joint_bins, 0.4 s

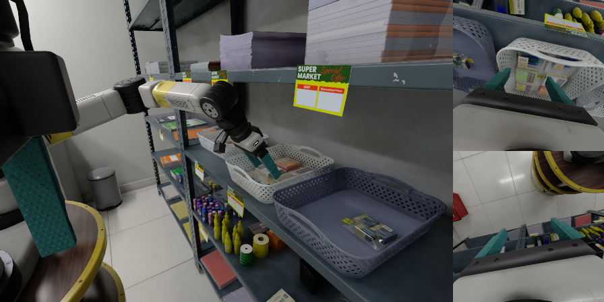R joints 25 -14 -14 120 -11 68 -35, 295 -400 256, 0 0 -100, 0 100 0, 110. L joints 20 73 79 93 -108 75 72, 746 -59 89, 54 -4 -84, 6 100 -1, 89. Camera 353 -541 380, 44 83 -35, 87 -49 -5

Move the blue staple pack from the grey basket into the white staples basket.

128 128 128 128 128 128 128 255 128 127 127 151 79 108 149 221
